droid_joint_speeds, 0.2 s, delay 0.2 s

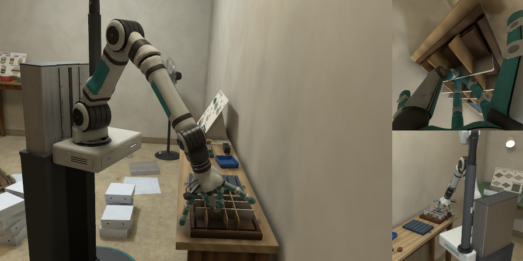R joints 19 26 112 33 30 -157, 613 -113 56, 35 17 -92, -36 93 4, 7, tips 0 -8 145, 112 -36 129, 7 10 146, -8 11 146, -112 -36 129. Torso joints 596. Base. Camera 798 -960 551, -30 92 -27, 94 33 7

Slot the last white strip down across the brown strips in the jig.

[0.00, 0.00, 0.00, 0.00, 0.00, 0.00, 0.92, 0.000, -0.010, 0.005, 0.000, 0.000, 0.000, -0.001, -0.005, 0.005, 0.001, -0.005, 0.005, 0.000, 0.000, 0.000, 0.000, 0.000, 0.000, 0.00]
